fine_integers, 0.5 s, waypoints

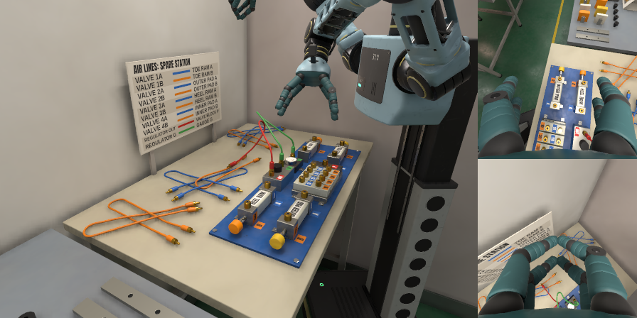R 511 -308 555, 26 -62 -74, -92 -40 1, 0, tips 19 -6 131, 19 8 130, -19 6 131, -19 -7 131. L 347 203 314, 22 60 -77, 94 -35 0, 112, tips 19 66 131, 19 -66 131, -19 -66 131, -19 66 131. Base. Camera 506 908 495, 1 -92 -40, -100 -1 -2
51082,-30812,55529,21772,-14244,8400,0,1861,-587,13057,1857,756,13048,-1857,595,13064,-1857,-684,13079,34652,20257,31405,-21602,-15057,-7858,11170,1857,6608,13106,1857,-6608,13104,-1857,-6608,13104,-1857,6614,13101,0,0,0

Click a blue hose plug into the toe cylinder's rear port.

52527,-27573,54263,21511,-13362,9558,0,1861,-404,12978,1857,528,12941,-1857,295,12866,-1857,-256,12886,34604,20213,31432,-21610,-15059,-7861,11170,1857,6611,13104,1857,-6608,13104,-1857,-6608,13104,-1857,6614,13101,15,-11,3
